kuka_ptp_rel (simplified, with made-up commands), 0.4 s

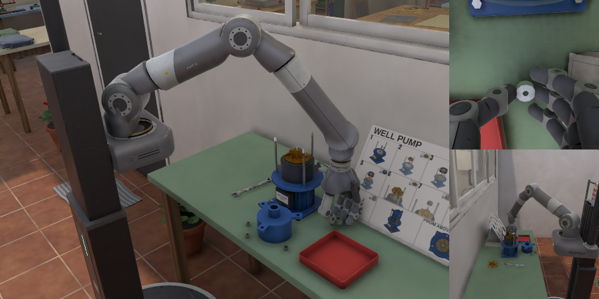R joints 38 60 -5 84 -4 44 -59, 525 -410 41, -1 0 -100, 100 2 -1, 22, tips 0 -22 175, 30 17 177, 0 24 179, -30 18 177. Torso joints 839. Camera -330 -1245 891, 44 78 -45, 85 -53 -8

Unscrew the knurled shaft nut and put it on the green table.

PTP_REL {A1 0.12, A2 1.82, A3 0.18, A4 -0.97, A5 0.32, A6 -1.02, A7 0.29}
GRIP(7.0)
